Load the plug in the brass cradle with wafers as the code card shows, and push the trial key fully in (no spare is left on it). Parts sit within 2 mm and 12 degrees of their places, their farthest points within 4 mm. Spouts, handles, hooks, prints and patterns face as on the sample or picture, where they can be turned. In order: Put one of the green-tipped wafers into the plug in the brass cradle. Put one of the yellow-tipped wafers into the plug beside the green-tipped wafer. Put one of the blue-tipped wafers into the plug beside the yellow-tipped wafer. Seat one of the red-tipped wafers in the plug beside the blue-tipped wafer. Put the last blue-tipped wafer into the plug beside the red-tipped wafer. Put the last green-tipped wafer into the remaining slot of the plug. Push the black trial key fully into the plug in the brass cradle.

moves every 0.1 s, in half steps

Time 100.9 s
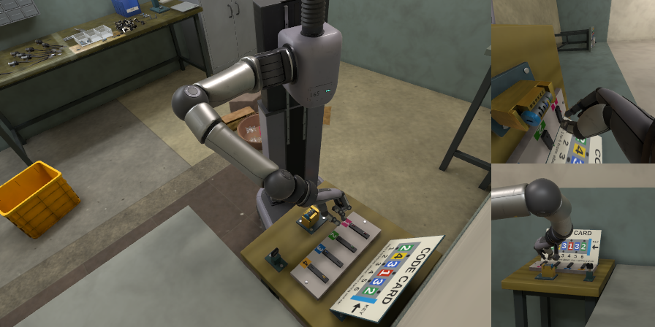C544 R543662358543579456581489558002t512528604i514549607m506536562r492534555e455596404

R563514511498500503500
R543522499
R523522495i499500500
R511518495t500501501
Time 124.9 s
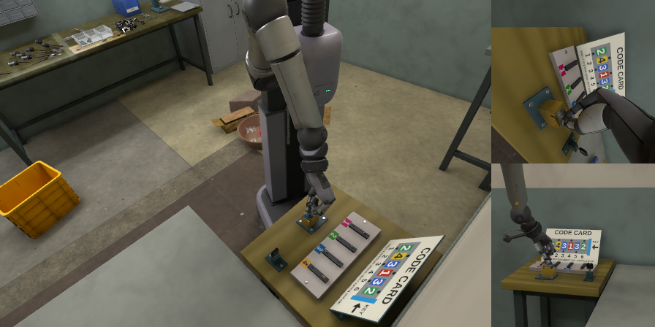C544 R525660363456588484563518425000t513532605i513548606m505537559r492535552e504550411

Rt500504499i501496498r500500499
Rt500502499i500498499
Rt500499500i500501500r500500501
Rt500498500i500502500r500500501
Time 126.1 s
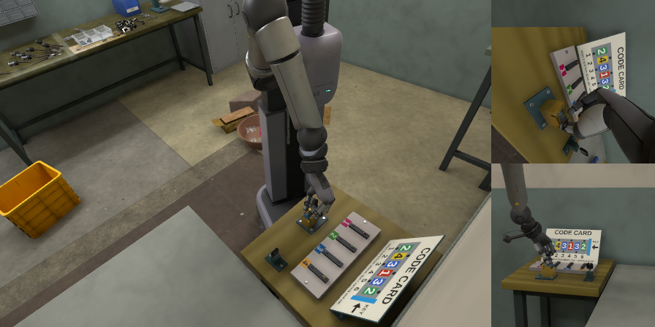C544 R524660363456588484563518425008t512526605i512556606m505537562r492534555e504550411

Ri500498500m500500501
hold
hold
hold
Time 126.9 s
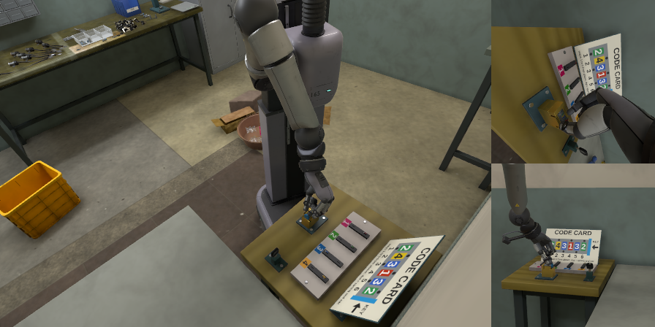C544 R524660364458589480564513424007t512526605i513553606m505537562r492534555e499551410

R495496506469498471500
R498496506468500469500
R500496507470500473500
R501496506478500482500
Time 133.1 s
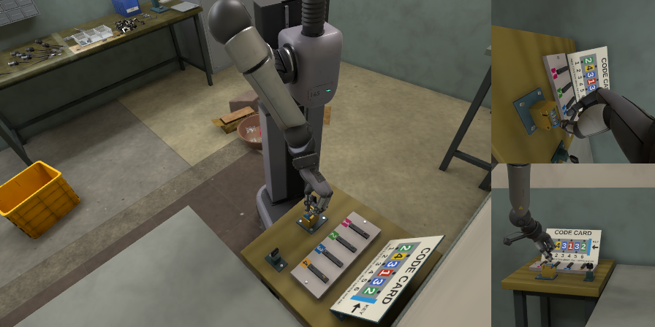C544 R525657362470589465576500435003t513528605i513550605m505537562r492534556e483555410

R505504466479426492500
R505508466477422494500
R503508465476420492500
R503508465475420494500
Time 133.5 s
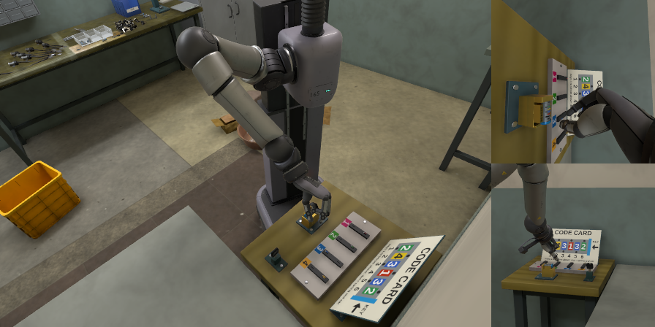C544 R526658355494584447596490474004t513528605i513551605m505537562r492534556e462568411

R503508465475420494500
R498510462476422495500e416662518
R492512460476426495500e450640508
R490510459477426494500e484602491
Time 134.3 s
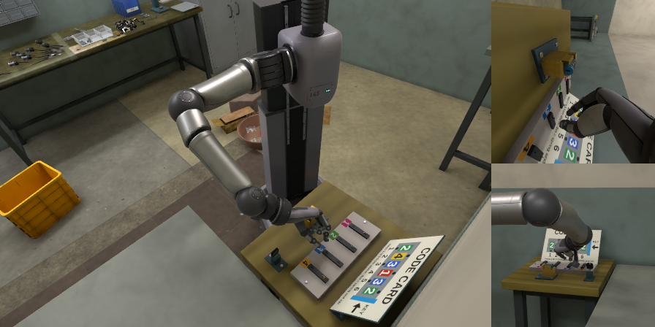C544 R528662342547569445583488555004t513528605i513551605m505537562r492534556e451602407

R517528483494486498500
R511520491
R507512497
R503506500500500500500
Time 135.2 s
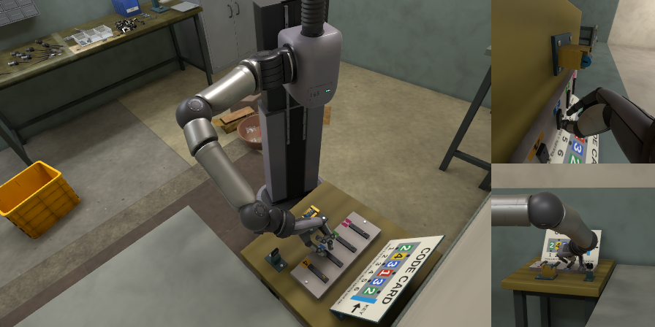C544 R530666339551567446579488560004t513528605i513551605m505537562r492534556e455604403

R502510504
R502510504
R500508503
hold
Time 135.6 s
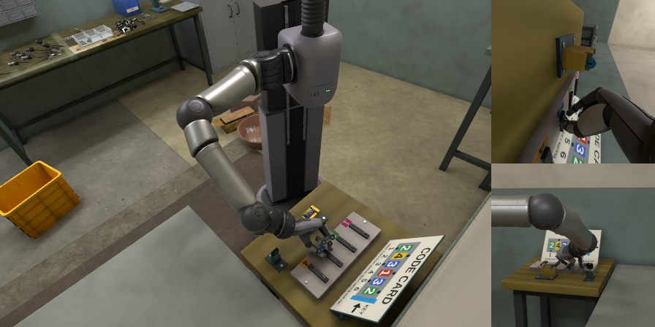C544 R530668340551567446579488560004t513528605i513551605m505537562r492534556e455605403

hold
hold
Rt500506500i500497501
hold
Rt500503500i501495500
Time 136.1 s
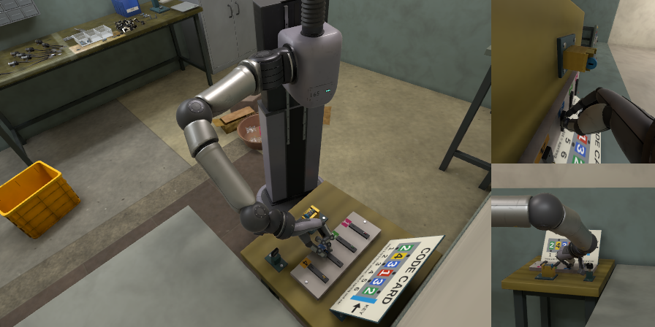C544 R530668340551567446579488560001t512530605i513549606m505537562r492534556e455605403

Rt500500499i501493499
Rt501507498i501494498m500500499r500500499
Ri501494498m500500497r500500497
Rt501508498
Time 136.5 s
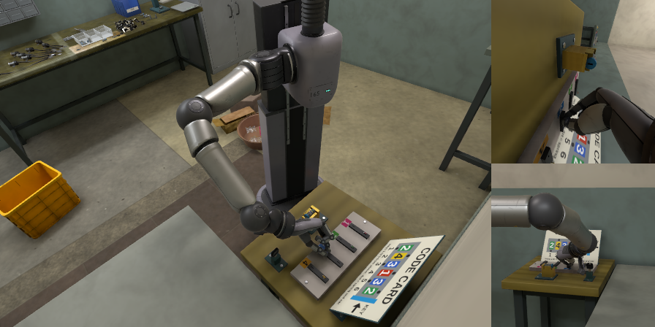C544 R530668340551567446579488560000t512533604i514544605m505537561r492534554e455605403

Rm500500497
Rm500500497r500500498
Rt501503499
Rr500501498
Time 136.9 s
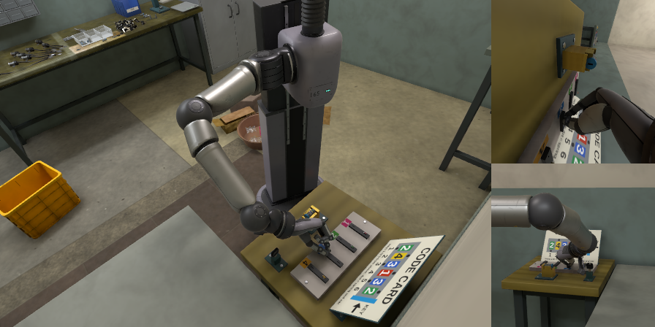C544 R530668340551567446579488560000t512534604i514545605m505537557r492534552e455605403

R502498501
R502494501
R502488501
R499480502
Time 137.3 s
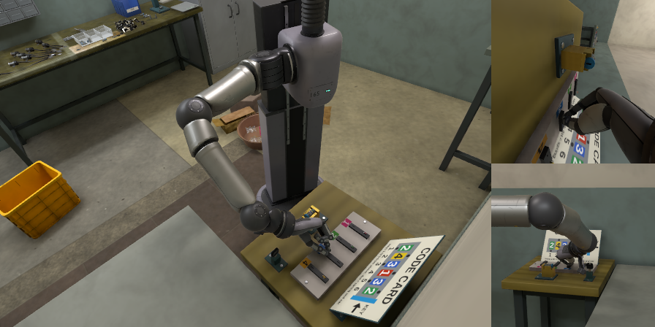C544 R530667340551567446579488560000t512534604i514544605m505537557r492535551e455605403

R493474507502500501500
R482474512506500502500
R465478522513500507500
R450484528516500509500
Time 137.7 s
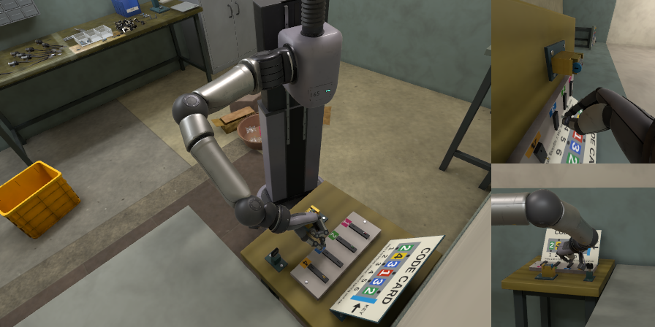C544 R527664341550570448579488559000t512534604i514544605m505537557r492535551e453603405

R452490529516500509500
R460494525513500507500
R476498517
hold
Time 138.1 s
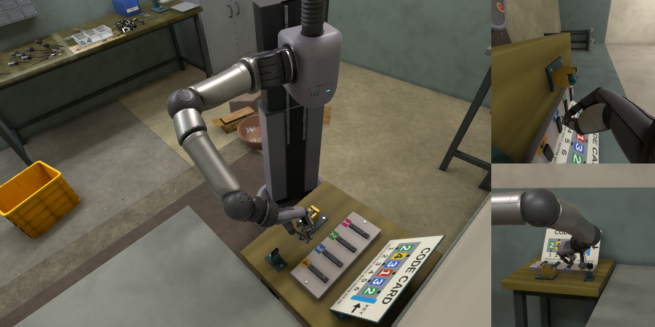C544 R519663346547575454580486558000t512534604i514544605m505537557r492535551e449601409

R498500503502500501500
R502498501
hold
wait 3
R507492515496498499500
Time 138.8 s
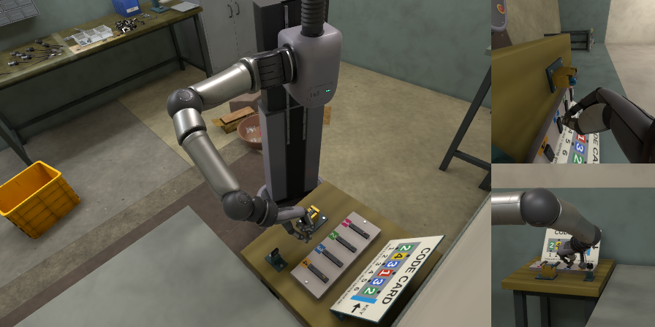C544 R519663346546576454580486558000t512534604i514544605m505537557r492535551e449601409

R512484531491498499500
R521472557483496500500
R527466576476494500500
R522468582477494498500
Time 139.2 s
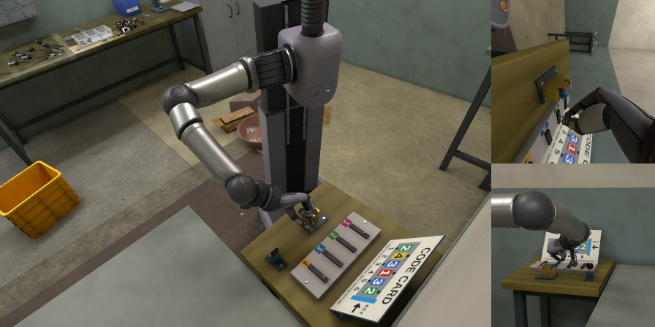C544 R523659355548571448579492561000t512534604i514544605m505537557r492535551e444602416

R511476574481496499500
R499490556488498499500
R492500536
R493506520
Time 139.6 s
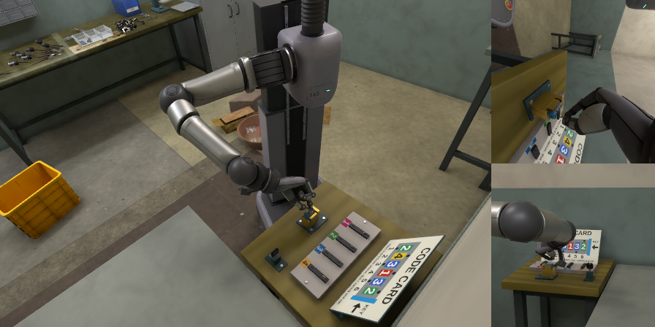C544 R522657364549567444578496563000t512534604i514544605m505537557r492535551e439607426

R497506508500498500500
R500504503t501502500i500496499
hold
hold
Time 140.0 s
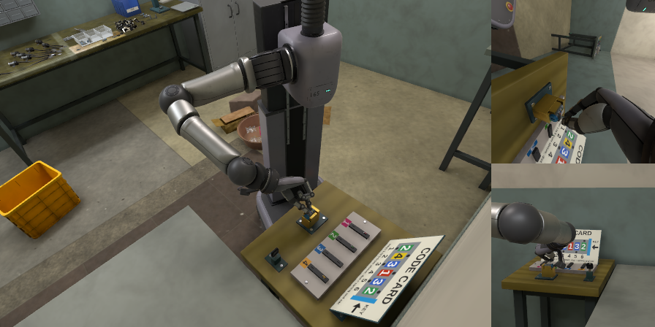C544 R522658364549567444577496563000t512533605i514544605m505537557r492535551e438607426

Rt501504499
hold
hold
hold
R502502501
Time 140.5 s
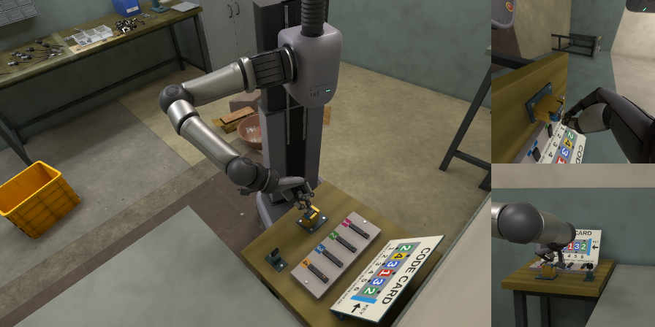C544 R522658364549567444577496563000t512534605i514544605m505537557r492535551e438607426

R502506501
R502508501
R502506501499500502500
hold
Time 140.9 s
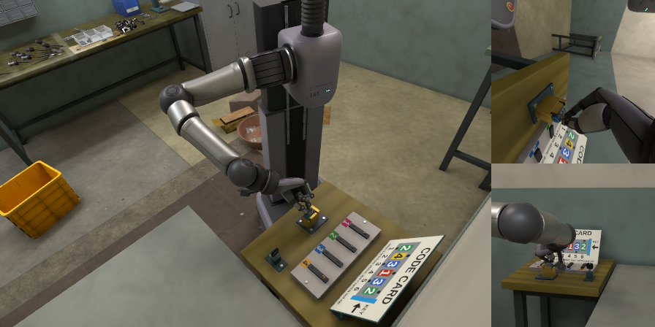C544 R522659364549567444577496563000t512534605i514544605m505537557r492535551e438607426

R502502501500500500500
R502500501502500497500
R503500502504500495500i501496498
R503500502506500495500
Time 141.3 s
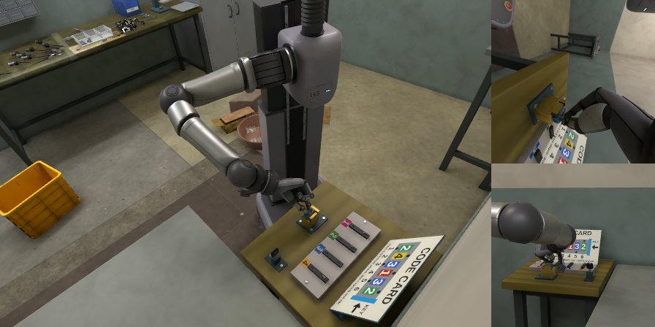C544 R522659365550567445577494563000t512534605i514543605m505537557r492535551e438607426

R503500502506500495500
R503500502507500493500
R503500502505500494500
R503500502505500494500
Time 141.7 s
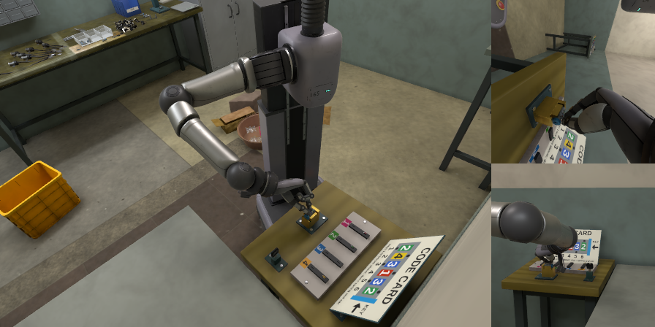C544 R523659365552567447577490563000t512534605i514543605m505537557r492535551e439607425

hold
R501498498500500500500
R500498497498500503500
R500498497496500505500
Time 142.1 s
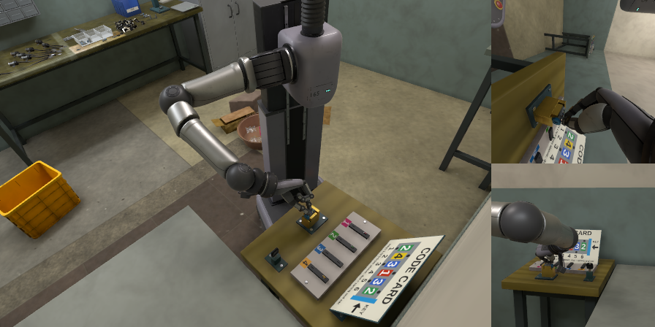C544 R522659365553567447577489563000t512534605i514543605m505537557r492535551e439607425

R500500500496500505500
R500500500
hold
hold
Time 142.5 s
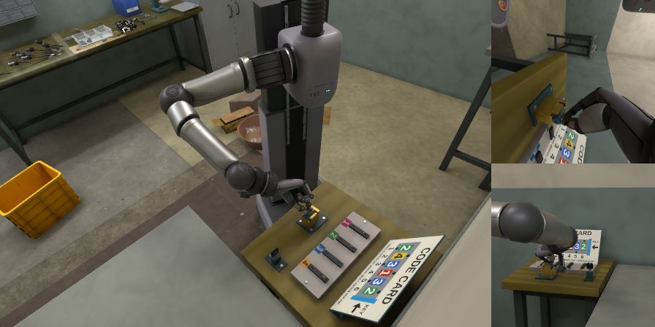C544 R522659364552567446577491563000t512534605i514543605m505537557r492535551e439607425

hold
hold
hold
hold
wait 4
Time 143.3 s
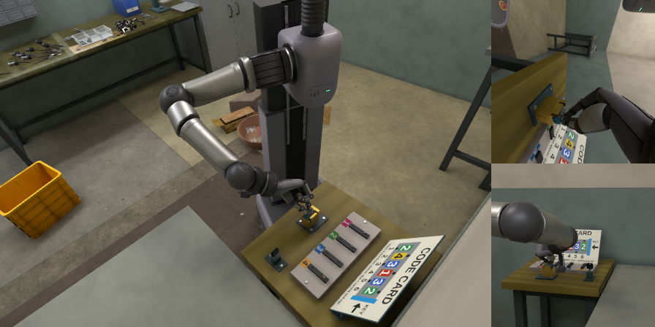C544 R522659364552567446577491563000t512534605i514543605m505537557r492535551e439607425

R500502500497500498500
R500502500494500495500
R500502500491500491500
R502502501491500491500
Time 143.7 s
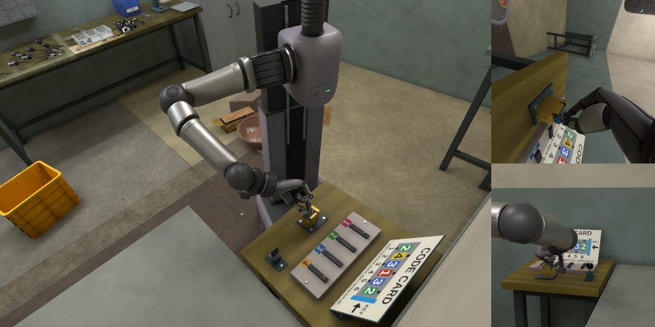C544 R522660364553565445577491563000t512534605i514543605m505537557r492535551e438607426

R502502501493500493500
hold
hold
hold
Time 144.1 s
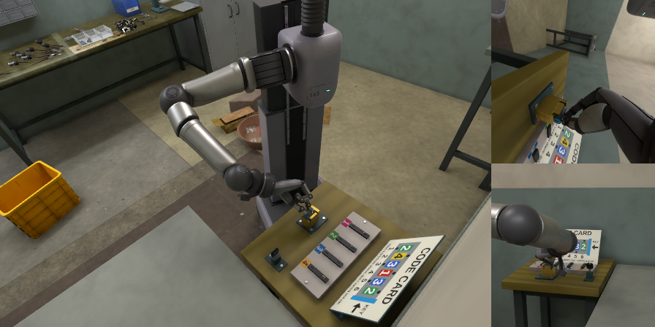C544 R522660364555560443577490563000t512534605i514544605m505537557r492535551e438608427

hold
hold
hold
hold
hold
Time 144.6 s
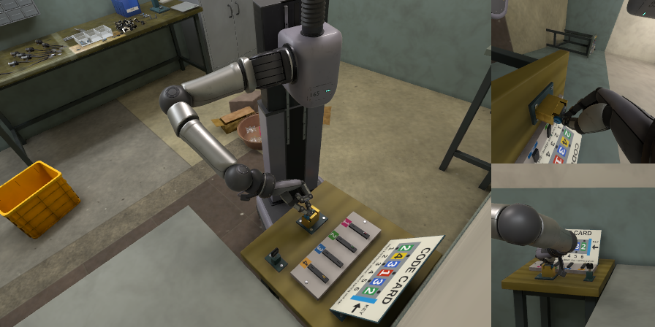C544 R522660364555560443577490563000t512534605i514544605m505537557r492535551e438608427

Ri500498499
Rt501501500i500499500
Rt500499500i500501500
Rt500497500i500502500
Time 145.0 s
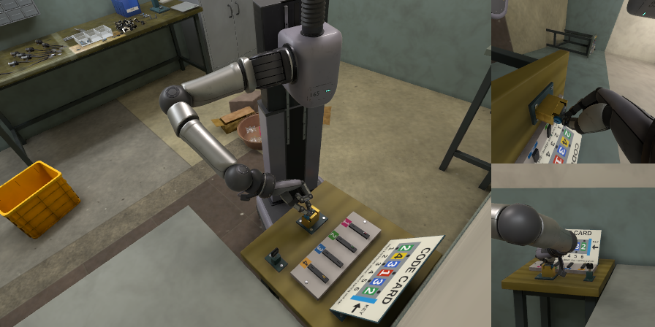C544 R522660364555561443577490563000t511533605i514545605m505537557r492535551e438608427

Rt500496500i500503500
hold
Ri500501500
Rt501498500
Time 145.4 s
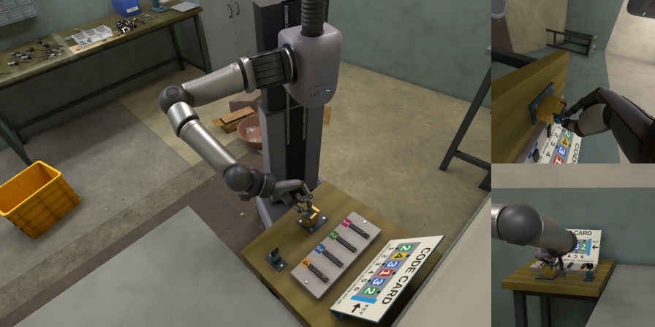C544 R522660364555561443577490563000t511530604i514547605m505537557r492535551e438608427

hold
hold
hold
R502498501
hold
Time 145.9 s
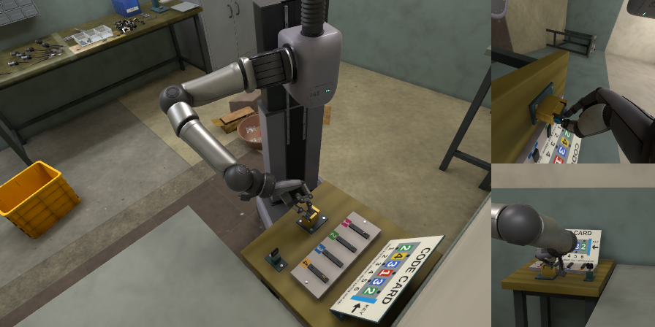C544 R522660364555561443577490563000t512530604i514547605m505537557r492535551e438608427

hold
hold
hold
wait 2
Ri500501500
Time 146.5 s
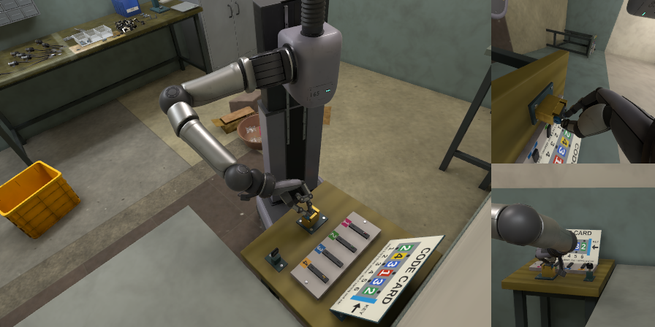C544 R522660364555561443577490563000t512529604i514547605m505537557r492535551e438608427

Rt500491500i499510500m500500502r500499502
Ri499511500m500499503r500499503
R503498500m500499503r500499504
Rt501497500m500500503
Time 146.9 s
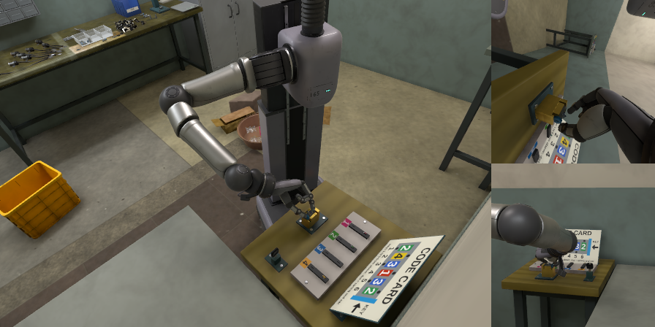C544 R522660364555561443577490564012t512522604i513556605m505536560r492534554e438608427

hold
hold
R502496501m500500501
R502494501
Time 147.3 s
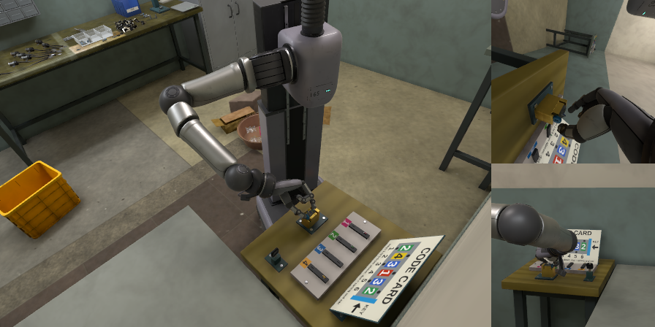C544 R522659364555561443577490563014t513521604i513558605m505536562r492534555e438608427

R502488501500504500500
R502482501502508501500
R503482502507522500500
R505486504513538502500
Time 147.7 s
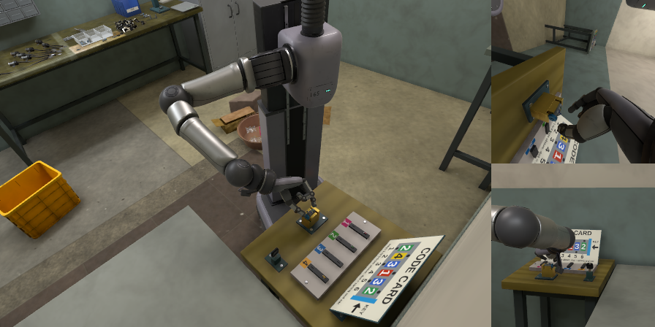C544 R522657364551562440581489557014t513521604i513558605m505536562r492534555e437609429

R506492502519550501500
R506494502519558501500
R507494500519558501500
R507494500517554500500
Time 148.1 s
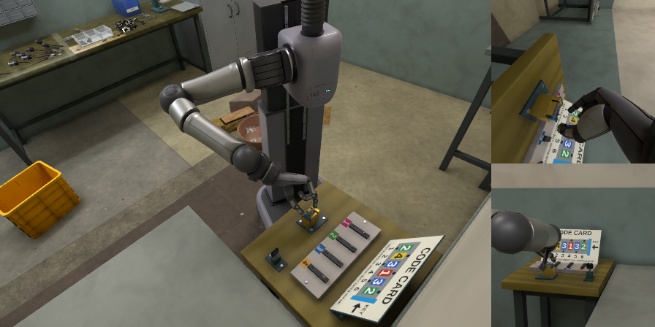C544 R522657364529570435595486528014t513521604i513558605m505536562r492534555e436611434

R509494501516548499500
R509496501516546499500
R509498501517548500500
R507496497517552500500
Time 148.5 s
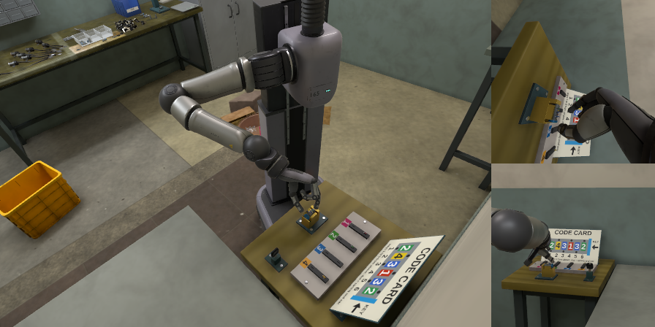C544 R523657365512576436599485500014t513521604i513558605m505536562r492534555e436610433

R508496496517558500500
R507494493520564500500
R507494493520568500500
R507494493520570500500
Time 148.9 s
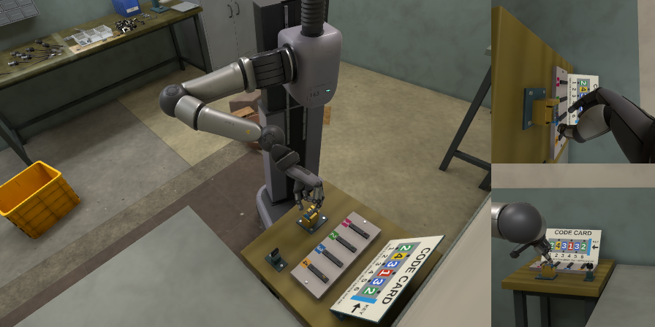C544 R523657364490583445593488464014t513521604i513558605m505536562r492534555e438607426

R507496493520570500500
R509496494522570501500
R508498496520562500500e551468429
R505502496517550500500
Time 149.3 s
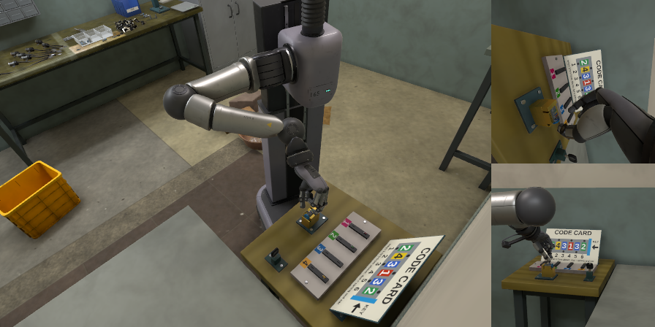C544 R523656364473588461575493434014t513521604i513558605m505536562r492534555e446600413

R503506500512532501500
R500508500
R502506501502506501500
hold
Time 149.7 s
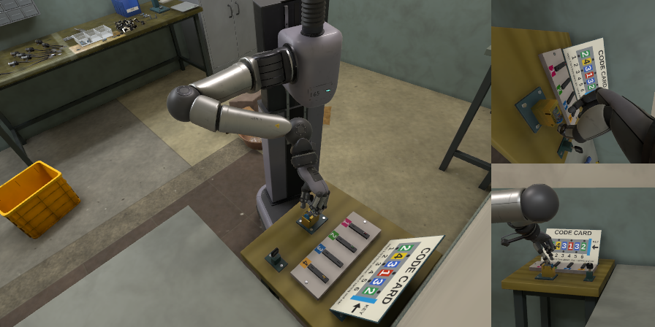C544 R523658364468590469565497424014t513521604i513558605m505536562r492534555e450599409

hold
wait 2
R498500506
R495504511
R493506513
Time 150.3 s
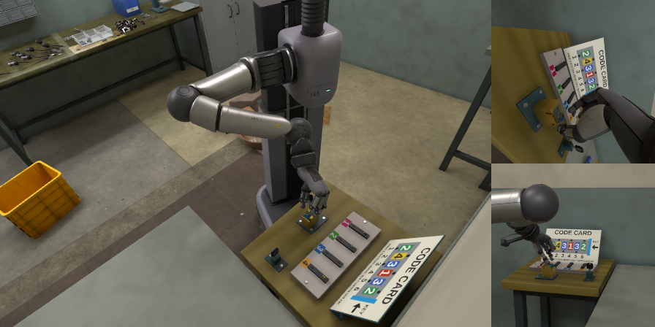C544 R523658364468590469565497424014t513521604i513558605m505536562r492534555e450599409

R495506511
R498504506
hold
hold
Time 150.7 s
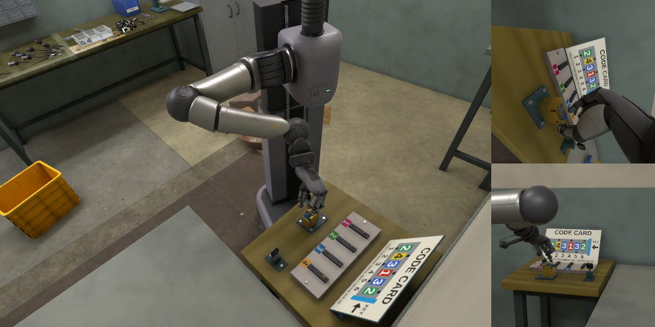C544 R522659365468590469565497424014t513521604i513558605m505536562r492534555e449600410

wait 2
R500502503
R500504503
R499504504
R499504504
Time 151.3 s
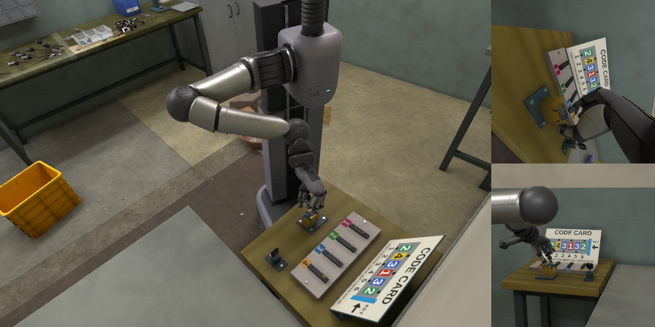C544 R522660366468590469565497424014t513521604i513558605m505536562r492534555e449600410

hold
R499500502
R499500502
hold
